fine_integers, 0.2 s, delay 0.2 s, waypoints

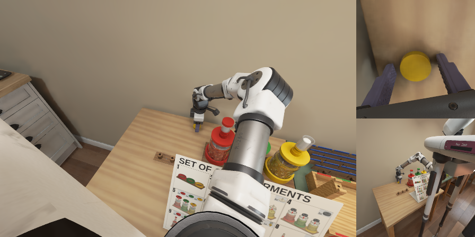R 783 239 15, 0 0 -100, -92 -39 0, 60. Base. Camera 239 41 671, 59 35 -73, 51 -86 0
78265,23926,1537,-26136,17361,-47,5976,0,0,0

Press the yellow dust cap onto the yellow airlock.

78226,23995,1508,-26116,17345,-72,270,-51,-23,-1
